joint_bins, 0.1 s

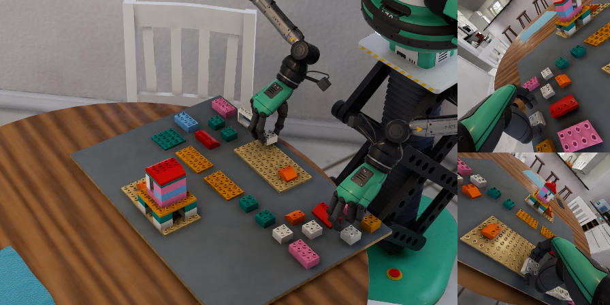R joints 95 37 -115 124 34 -76 105, 426 -64 54, 0 -2 -100, 100 -5 0, 27, tips 15 26 124, 23 68 125, 6 68 126, -10 43 56, -22 42 51. L joints 67 75 -84 120 37 -54 66, 477 276 59, 0 0 -100, -100 -5 0, 40, tips 15 -20 124, 23 -75 125, 6 -74 125, -10 -40 66, -21 -39 59. Torso joints 235. Base. Camera 1375 1080 1162, -46 -64 -62, -81 58 1

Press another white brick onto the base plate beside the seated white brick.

128 128 128 128 128 128 128 31 128 128 128 128 128 128 128 128 128 128 128 128 128 128 128 127 130 128 128 129 130 126 105 128 128 128 128 128 128 128 128 128 128 128 128 128 128 128 128 128 128 128
